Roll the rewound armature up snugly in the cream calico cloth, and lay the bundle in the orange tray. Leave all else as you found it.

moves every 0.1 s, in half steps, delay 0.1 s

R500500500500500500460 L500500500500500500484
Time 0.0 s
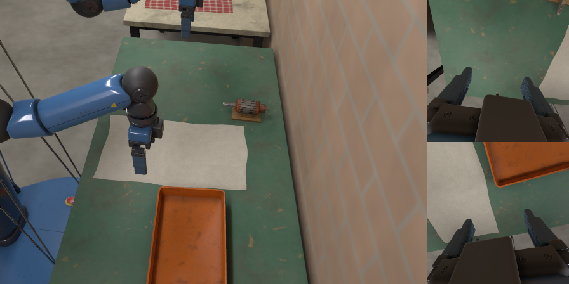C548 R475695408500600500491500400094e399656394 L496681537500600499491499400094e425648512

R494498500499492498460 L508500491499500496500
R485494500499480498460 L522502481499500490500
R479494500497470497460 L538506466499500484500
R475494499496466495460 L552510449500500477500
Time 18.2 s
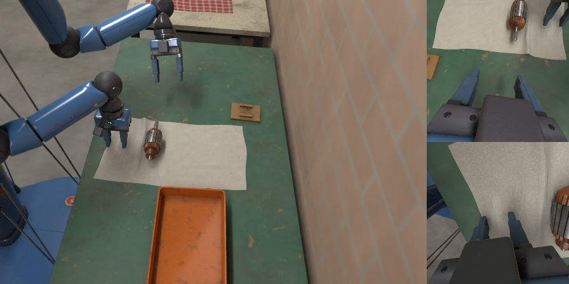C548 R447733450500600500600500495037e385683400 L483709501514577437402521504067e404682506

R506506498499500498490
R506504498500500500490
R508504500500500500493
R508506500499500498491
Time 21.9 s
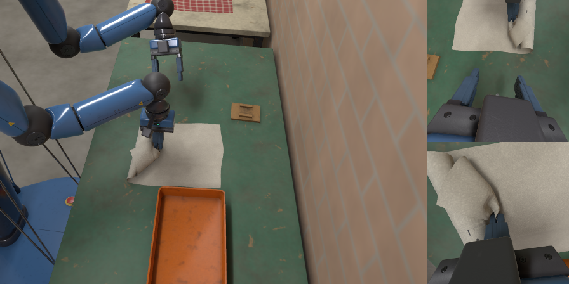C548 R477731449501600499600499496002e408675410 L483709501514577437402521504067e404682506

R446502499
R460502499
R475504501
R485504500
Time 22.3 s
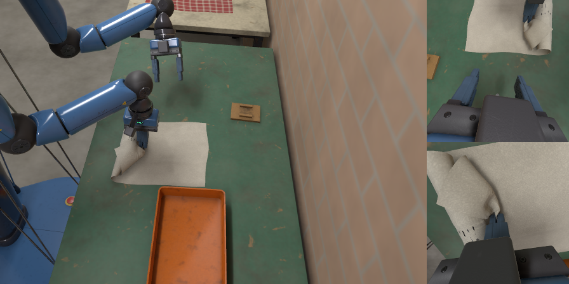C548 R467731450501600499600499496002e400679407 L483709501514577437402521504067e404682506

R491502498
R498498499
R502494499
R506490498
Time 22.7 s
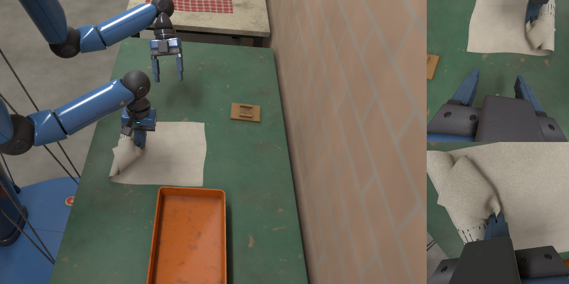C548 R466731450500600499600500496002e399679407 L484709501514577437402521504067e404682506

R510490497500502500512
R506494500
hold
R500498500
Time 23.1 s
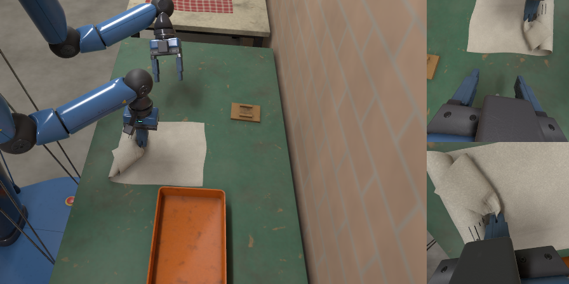C548 R467729449500600499600500495002e400679407 L483709501514577437402521504067e404682506

hold
hold
hold
hold
hold
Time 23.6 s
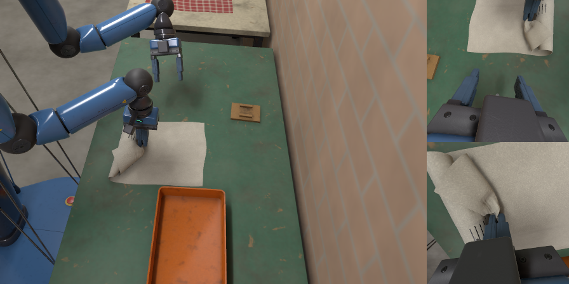C548 R467729449500600499600500495011e400679407 L483709501514577437402521504067e404682506

hold
R500496500
R502478499500500494500
R500456500500500485528
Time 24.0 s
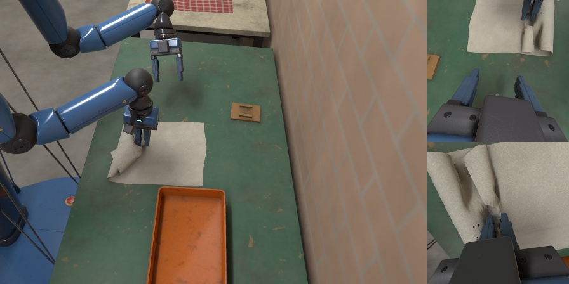C548 R467729449500600499600500495014e400679407 L483709501514577437402521504067e404682506

R482444501499500484500
R461444501499500484500
R434468503
R415492502
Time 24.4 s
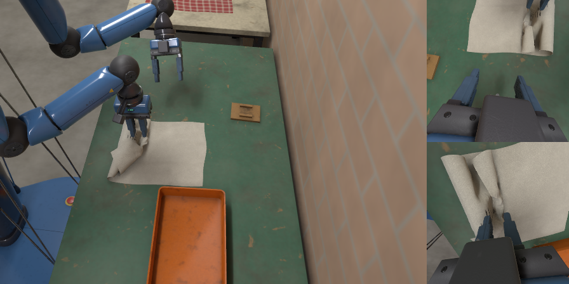C548 R464718450512599499599488495031e394681405 L484709501513577437402521504067e404682506

R423504502500500500500
R446504501
R471502500
hold
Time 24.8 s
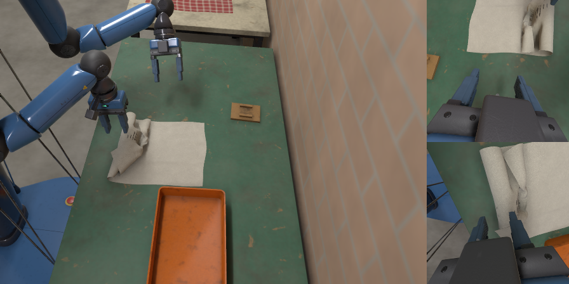C548 R448717450514599499599486495042e384683400 L483709501514577437402521504067e404682506

hold
hold
R501512502
R500522500
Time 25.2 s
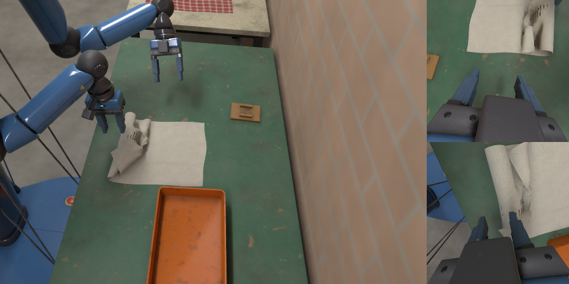C548 R447717450513599499599487495042e383683399 L484709501514577437402521504067e404682506

R500524500
R504522499
R520512498
R535502498
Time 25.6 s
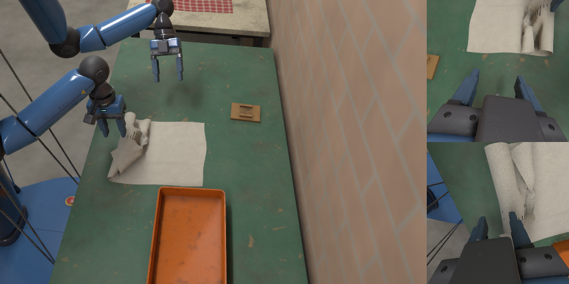C548 R447722450513599499599487495042e383684398 L483709501514577437402521504067e404682506

R543504498
R545506497
R545510497
R543512498
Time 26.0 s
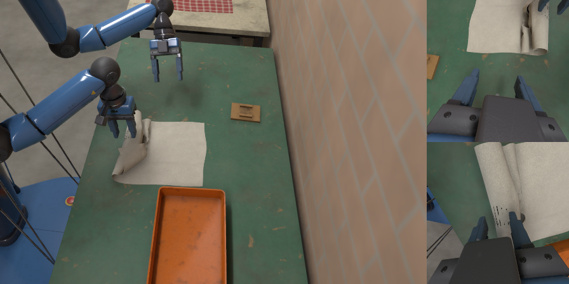C548 R456722450514599499599486495042e388683402 L483709501514577437402521504067e404682506

R539514497
R537512498
R537500498
R537492499
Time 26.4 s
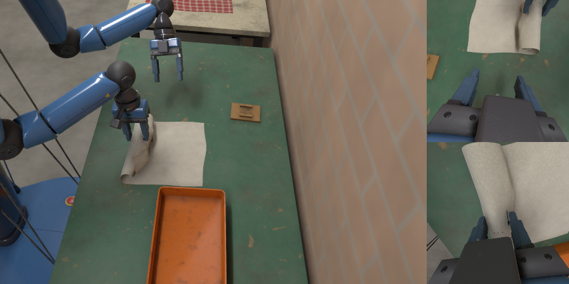C548 R465724450513599499599487495042e394681404 L483709501514577437402521504067e404682506

R541490498
R543488498
R545492497
R545496497
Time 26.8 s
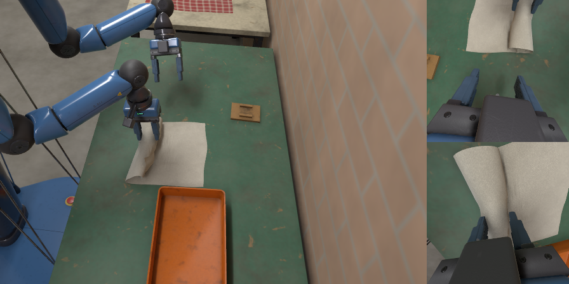C548 R473721449513599499599487495042e400679407 L483709501514577437402521504067e404682506

R543500498
R537502499
R520494498
R502486499
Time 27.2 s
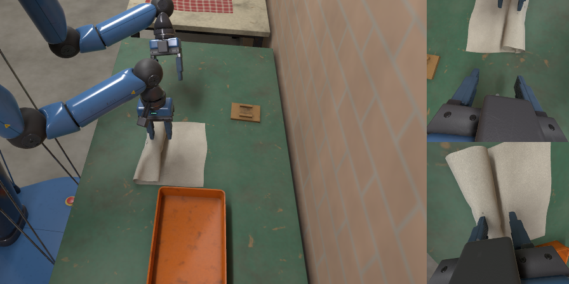C548 R482720449513599499599487495042e407676410 L483709501514577437402521504067e404682506

R488484501
R482490501
R487496500
R496498499
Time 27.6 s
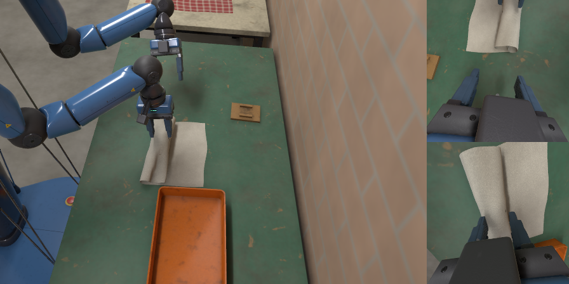C548 R481718449513599499599487495042e406676409 L483709501514577437402521504067e404682506

hold
hold
hold
hold
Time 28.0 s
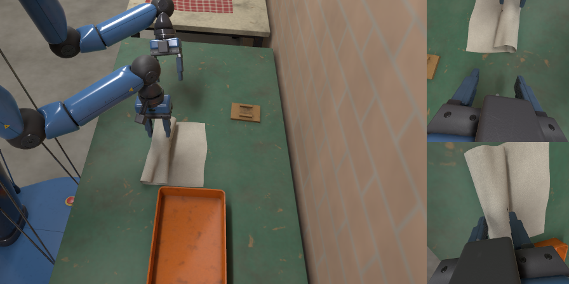C548 R480717449513599499599487495042e405676409 L484709501514577437402521504067e404682506

hold
hold
hold
hold
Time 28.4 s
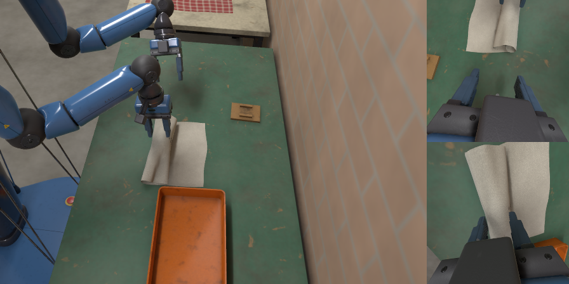C548 R480717449513599499599487495042e406676409 L483709501514577437402521504067e404682506

hold
hold
R482500501500500492474
R465502502500500485500
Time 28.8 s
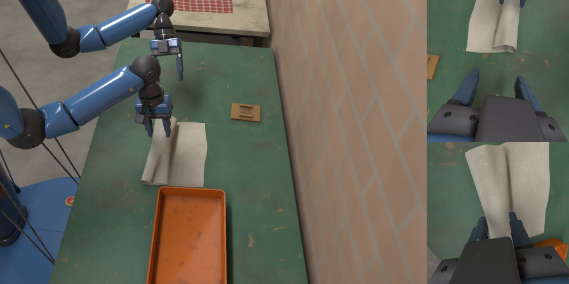C548 R480717449513599499599487495042e406676409 L483709501514577437402521504067e404682506

R456516500499498484500
R458528500499500484500
R473536502499500490500
R496534501
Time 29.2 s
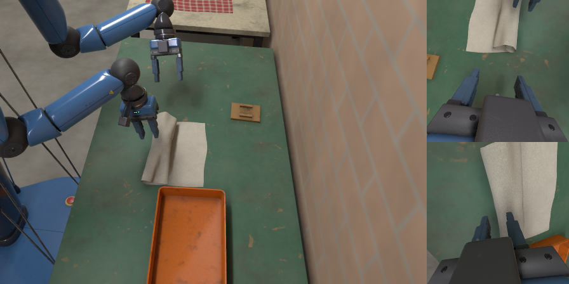C548 R472721449525597498597475496025e394681405 L483709501514577437402521504067e404682506

R527514498
R551492497
R560484499
R560490497
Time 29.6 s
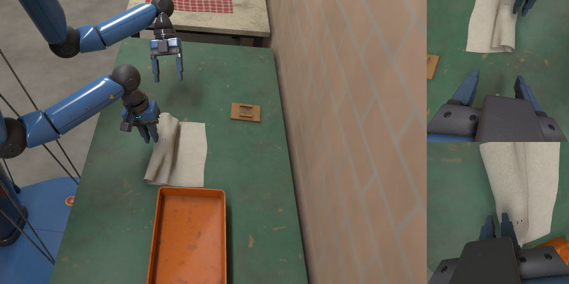C548 R476724449526596498596474496016e396680406 L483709501514577437402521504067e404682506

R558494498
R556496498
R555498496
R555498496
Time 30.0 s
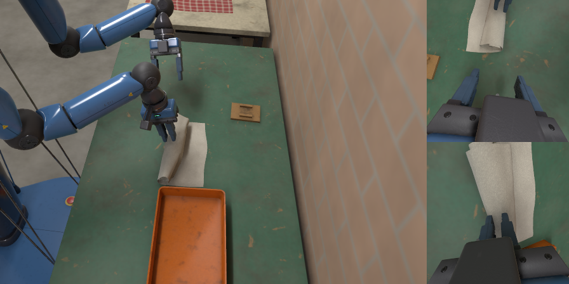C548 R489721449526596498596473496016e406676409 L483709501514577437402521504067e404682506

R549500498
R539500499
R518492499
R502484499
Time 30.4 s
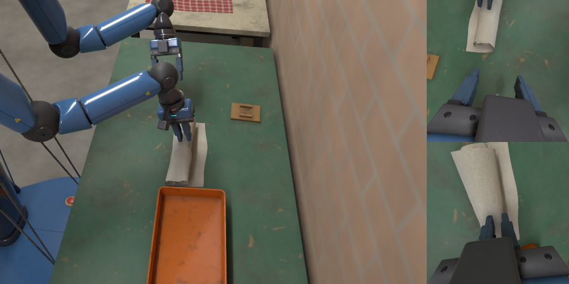C548 R500720448526597498596474496016e415672412 L483709501514577437402521504067e404682506

R490484501
R481492499
R485496500
hold
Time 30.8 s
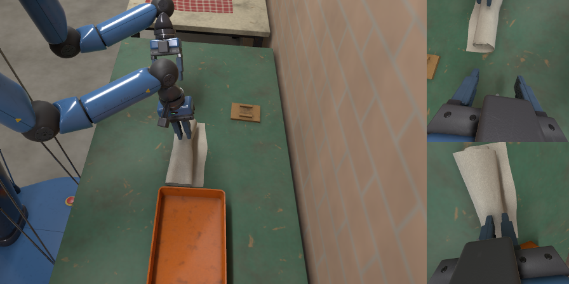C548 R499717448526597498596474496016e413672412 L483709501514577437402521504067e404682506

hold
R500500500
hold
hold
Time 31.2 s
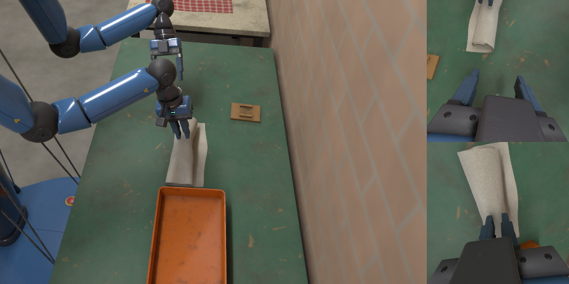C548 R498717448526596498596474496016e413672412 L483709501514577437402521504067e404682506

hold
R479500500500500500504
R461504501
R451518502
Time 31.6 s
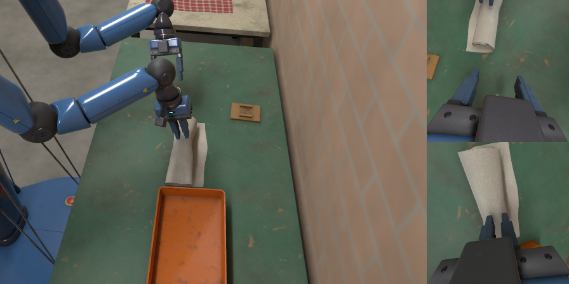C548 R496717448526596498596474496016e412673411 L483709501514577437402521504067e404682506

R451530502
R469536501
R494534500
R529514500
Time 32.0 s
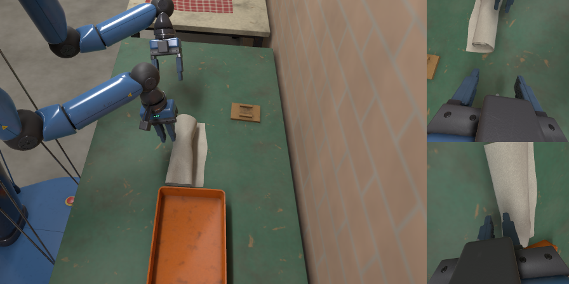C548 R487723449526596498596474496020e404677409 L483709501514577437402521504067e404682506

R556490498
R566486497
R566490497
R564496498
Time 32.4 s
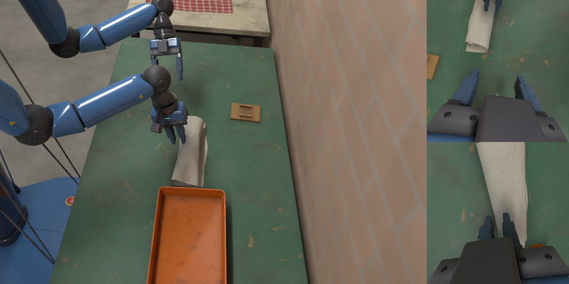C548 R497723448526596498596473496020e411673411 L483709501514577437402521504067e404682506

R562498497
R562498497
R560496497
R548498499
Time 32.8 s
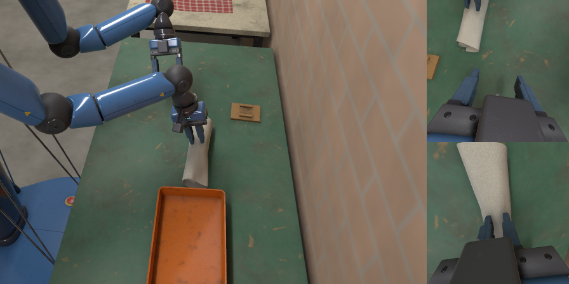C548 R510721448526596498596474496020e423666414 L483709501514577437402521504067e404682506

R535502498
R523506500
R510506499500500500540
R494492500500500500540
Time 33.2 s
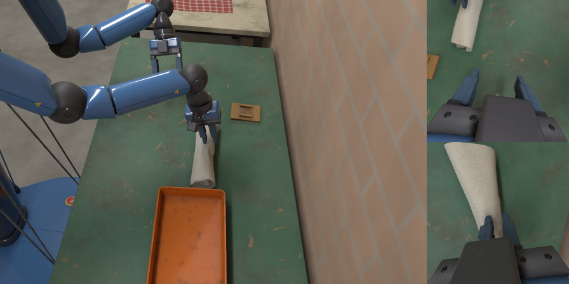C548 R519719447526597498596474496020e431659416 L483709501514577437402521504067e404682506

R479478500500500500540
R465472502502500499540
R459476502501500498540
R473488500500500500540
